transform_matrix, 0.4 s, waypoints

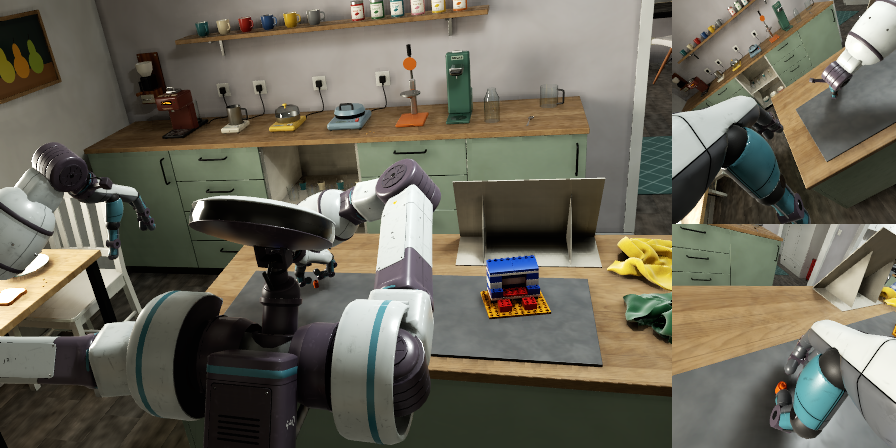R 781 189 31, 19 18 -97, 68 -74 0, 15, tips 24 34 133, 26 83 135, 9 54 93. L 362 459 395, 0 0 -100, -100 1 0, 119, tips 21 14 152, 30 -130 154, 6 -130 154. Base. Camera -707 -433 962, 85 31 -42, 28 -95 -13
right matrix: 0.712 0.677 0.186 0.781 0.654 -0.736 0.175 0.189 0.256 -0.003 -0.967 0.031; gripper: 0.015; thumb: 0.024 0.034 0.133; index: 0.026 0.083 0.135; middle: 0.009 0.054 0.093
left matrix: -0.007 -1.000 0.003 0.362 -1.000 0.007 -0.001 0.459 0.001 -0.003 -1.000 0.395; gripper: 0.119; thumb: 0.021 0.014 0.152; index: 0.030 -0.130 0.154; middle: 0.006 -0.130 0.154
base: 0.000 0.000 0.000

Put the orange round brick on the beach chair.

right matrix: 0.709 0.677 0.195 0.781 0.652 -0.736 0.183 0.189 0.267 -0.003 -0.964 0.015; gripper: 0.012; thumb: 0.024 0.037 0.133; index: 0.026 0.080 0.135
left matrix: -0.007 -1.000 0.003 0.361 -1.000 0.007 -0.002 0.459 0.002 -0.003 -1.000 0.395
